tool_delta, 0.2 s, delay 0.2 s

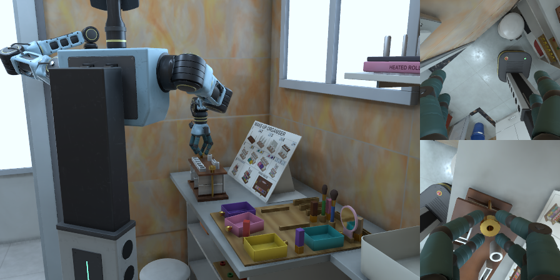R -45 417 1653, 0 100 0, 81 0 58, 14, tips 19 -15 131, 19 15 131, -19 15 131, -19 -15 131. L -497 117 1588, 0 100 0, 93 0 -36, 112, tips 19 66 131, 19 -66 131, -19 -66 131, -19 66 131. Base. Camera 568, 0 21 98, 100 1 0

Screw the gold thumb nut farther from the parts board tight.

R500499501500501485500t499500500i500500500m500501500r500500500 L500500500500500500500 B500500500
